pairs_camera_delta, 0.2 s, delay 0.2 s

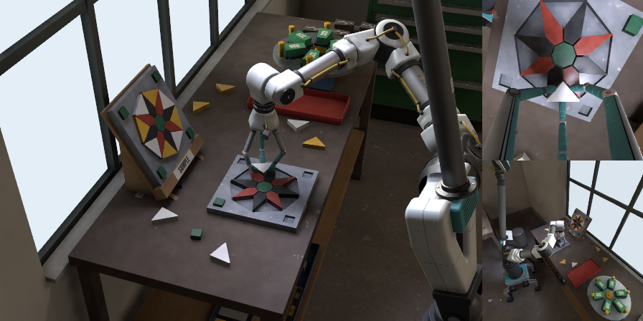R 65 17 1828, 1 79 61, -89 -27 37, 33, tips 0 -22 199, 21 12 199, -20 11 200. Base. Camera 1974, -1 -79 -61

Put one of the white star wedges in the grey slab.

position x=+0 y=+0 z=+0 grip=+1 thumb thumb_x=+0 thumb_y=-1 thumb_z=+0 index index_x=+1 index_y=+0 index_z=+0 middle middle_x=-1 middle_y=+0 middle_z=+0 | base forward=+0 left=+0 turn_left=+0.0
